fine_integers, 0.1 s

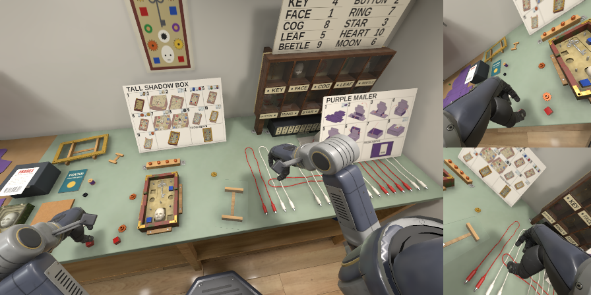R 409 -247 144, 0 0 -100, 99 14 0, 24, tips 15 19 124, 15 74 125, 7 43 74, -10 40 66, -21 39 59. L 333 344 79, -6 -1 -100, -95 -31 6, 10, tips 16 -29 124, 15 -65 125, 7 -44 72, -10 -41 65, -22 -40 58. Base. Camera 110 -14 620, 67 -11 -73, -17 -99 0
40948,-24748,14374,20539,23732,-8,2400,1533,1941,12436,1508,7377,12520,664,4306,7372,-959,3997,6600,-2126,3885,5925,33300,34440,7853,25087,-18112,-632,1047,1561,-2880,12447,1533,-6485,12509,663,-4368,7242,-967,-4061,6477,-2178,-3971,5813,0,0,0

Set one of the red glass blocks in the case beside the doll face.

40921,-24715,14398,20535,23726,-15,2412,1521,1967,12433,1511,7314,12528,664,4310,7387,-960,3998,6615,-2107,3886,5929,32628,37239,6614,25931,-17706,-79,1018,1550,-2901,12443,1518,-6460,12501,660,-4392,7361,-967,-4070,6622,-2112,-3923,5908,2,-3,1
